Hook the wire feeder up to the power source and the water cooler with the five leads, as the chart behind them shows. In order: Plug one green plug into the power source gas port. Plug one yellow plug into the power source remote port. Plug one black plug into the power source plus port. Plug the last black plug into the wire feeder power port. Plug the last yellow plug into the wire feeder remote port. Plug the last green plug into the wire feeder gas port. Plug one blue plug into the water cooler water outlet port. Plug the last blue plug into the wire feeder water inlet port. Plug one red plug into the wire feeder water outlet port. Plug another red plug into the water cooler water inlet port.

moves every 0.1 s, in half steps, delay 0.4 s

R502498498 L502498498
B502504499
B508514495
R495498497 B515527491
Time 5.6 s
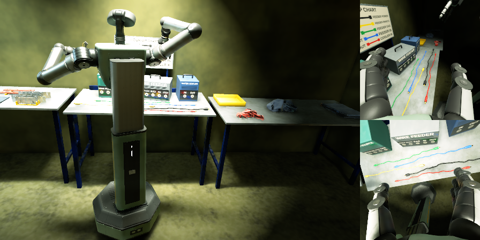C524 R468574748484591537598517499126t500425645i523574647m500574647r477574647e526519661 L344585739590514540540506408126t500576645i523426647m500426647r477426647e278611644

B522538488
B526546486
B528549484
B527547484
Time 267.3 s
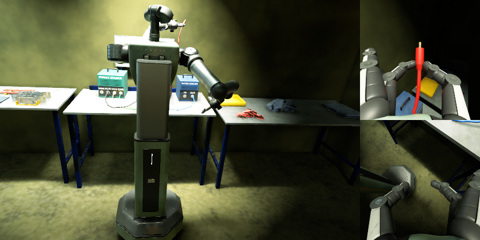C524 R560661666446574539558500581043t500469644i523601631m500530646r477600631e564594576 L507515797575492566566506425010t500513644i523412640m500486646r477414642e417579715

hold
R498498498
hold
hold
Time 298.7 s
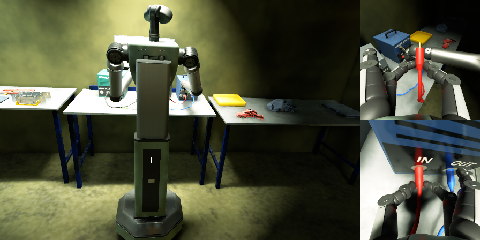C524 R525684818510574566594471518013t500483644i523577645m500514647r477588641e542629693 L483607741573531561563507422010t500514644i523412640m500486646r477414642e393641661

R494474487t500491501i500519488m500510501e510498496
R490448475t500495501i500516490m500506501r500509493e518504485
R511444458501494504500i500512491r500508494e530516461 L499498496
R541456440502488510500i500507495r500507494e538524437
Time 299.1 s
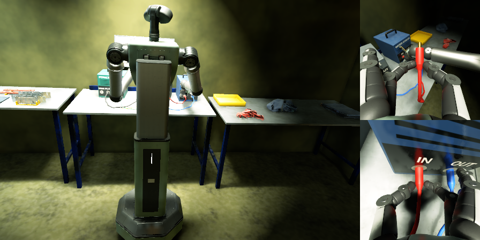C524 R525684819510574566594471518020t500480644i523580644m500518646r477589640e542628693 L483607741573531561563507422010t500514644i523412640m500486646r477414642e393641661

R560464433504484513500i500504496e537524429
R566464432505484515500r500504496e531520432
R561466431505484515500e529514440
R557468428504484513500i500504496e529508444
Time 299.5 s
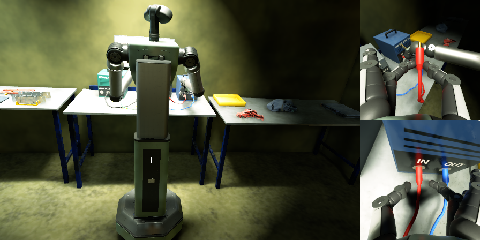C524 R526675812507574567594473521035t500473645i523599632m500526647r477598633e549632684 L483607741573531561563507422010t500514644i523412640m500486646r477414642e393641661

R549472419502484514500i500504496e529504444
R538476413502484512500i500504496e531500444
R527484404500484510500i500504496
R516492400497484507500i500504496
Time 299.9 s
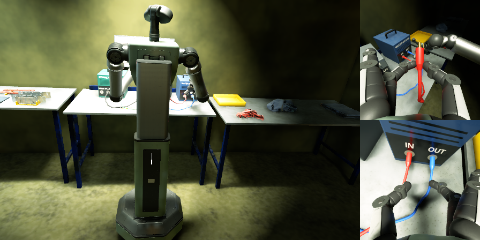C524 R540668797491571569593481531035t500473645i523598633m500526647r477602630e556635669 L484607741573531561563507422010t500514644i523412640m500486646r477414642e393641661

R508496399497484507500i500504496
R501498398497484507500
R501498398499484506500
R501498398499486504500e534476415
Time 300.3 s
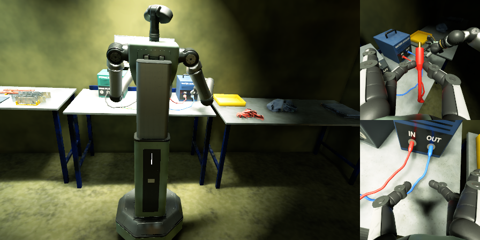C524 R548664778479570568590488541035t500473645i523598633m500526647r477602629e562635654 L484607741573531561563507422010t500514644i523412640m500486646r477414642e393641661

R501500398497486507500i500504496e536466413
R503500396497484507500e530462414
R501498398499484506500e528458414
R502498400499486504500e516460416
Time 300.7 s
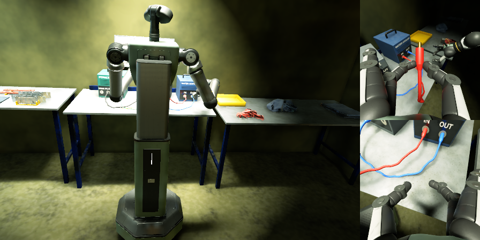C524 R549664756469569565586491551035t500473645i523598633m500526647r477602629e567633636 L484607741573531561563507422010t500514644i523412640m500486646r477414642e393641661

R502498400499486504500i500506494e509458419
R502500400499486506500e511448419
R501500398497486507500i500504496e506448424
R502498400497486505500i500504496
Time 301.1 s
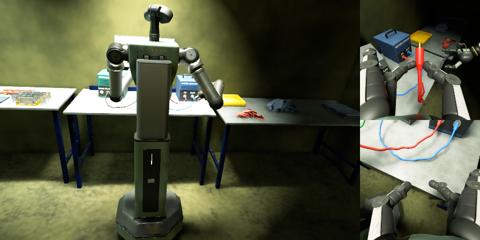C524 R549664737460569560581495559035t500473645i523598633m500526647r477602629e572627621 L484607741573531561563507422010t500514644i523412640m500486646r477414642e392641661

R501498433498490502500
R500500474500496502500i500504496
R497500496
hold
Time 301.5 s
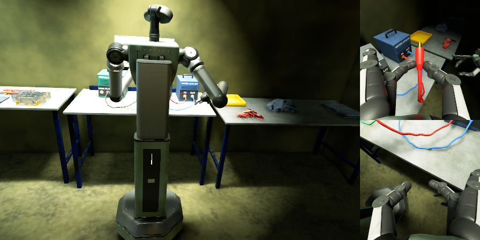C524 R550664715452569555574499567035t500473645i523599632m500526647r477602629e573616603 L484607741573531561563507422010t500514644i523412640m500486646r477414642e392641661

hold
Ri500504496 B502495503
B507484509
B513470517
